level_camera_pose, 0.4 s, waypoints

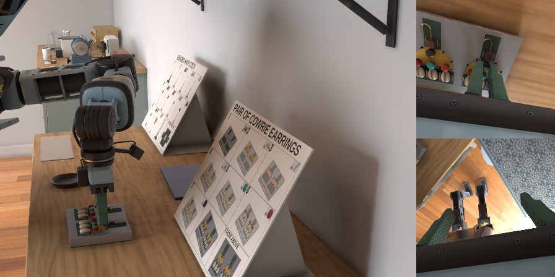R -460 277 1005, 0 100 0, -25 0 -97, 110. L -233 488 1199, 0 100 0, 26 0 -97, 10. Base. Camera 530, 0 26 97, 100 2 0
R385569501500600500475500403110 L442622550500600500526500403010 B500500500

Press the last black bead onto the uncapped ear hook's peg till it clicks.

L442625550500600500526500403000
